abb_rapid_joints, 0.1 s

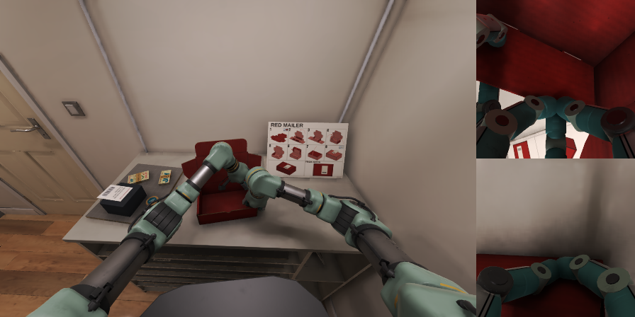R joints 55 26 -67 103 83 -121 -42, 536 -125 39, 31 -7 -95, -80 53 -30, 3, tips 0 -3 144, 5 4 146, -15 12 143. L joints 57 -2 -44 66 82 -102 -41, 605 -98 93, 14 -46 -87, 48 80 -35, 0, tips 0 8 147, 6 -3 148, -6 -3 148. Torso joints 435. Base. Camera 113 -8 633, 79 -7 -62, -9 -100 0
T_ROB_R: MoveAbsJ [54.9,25.7,-66.7,102.5,83.2,-121.4,-42.0], vmax, fine, tool0;
T_ROB_R: g_MoveTo 3.1;
T_ROB_R: Set_thumb [0.0,-2.8,143.8];
T_ROB_R: Set_index [5.1,4.1,145.9];
T_ROB_R: Set_middle [-15.1,12.0,142.8];
T_ROB_L: MoveAbsJ [57.1,-1.9,-43.7,65.8,82.4,-101.6,-40.8], vmax, fine, tool0;
T_ROB_L: g_MoveTo 0.0;
T_ROB_L: Set_thumb [0.0,8.4,146.9];
T_ROB_L: Set_index [6.1,-2.7,147.8];
T_ROB_L: Set_middle [-6.1,-3.2,147.8];
Set_torso [435.0];
Set_base [0.0,0.0,0.0];

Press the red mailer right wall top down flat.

T_ROB_R: MoveAbsJ [54.4,25.7,-66.5,101.9,82.3,-120.6,-42.9], vmax, fine, tool0;
T_ROB_R: g_MoveTo 35.9;
T_ROB_R: Set_thumb [0.0,24.4,122.3];
T_ROB_R: Set_index [-32.7,-18.5,105.3];
T_ROB_R: Set_middle [12.8,-8.8,119.8];
T_ROB_L: MoveAbsJ [55.5,-2.4,-42.6,64.5,80.2,-100.3,-43.3], vmax, fine, tool0;
T_ROB_L: Set_thumb [0.0,3.5,144.1];
T_ROB_L: Set_index [-1.4,1.0,144.0];
T_ROB_L: Set_middle [0.3,0.8,143.8];
